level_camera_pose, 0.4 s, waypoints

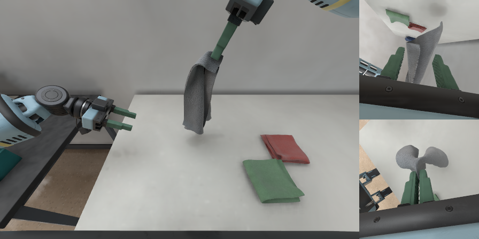R 92 102 327, -35 94 0, 35 12 93, 4. L -171 309 294, 91 42 1, -4 5 100, 50. Base. Head 0 46. Camera 1320, 0 72 70, 100 0 0
R523525332465594500535512593004 L457577324591542501496505600050 B500500500 E500500

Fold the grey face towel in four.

R524519331460592500513506599003 L463577323596530501498502600050
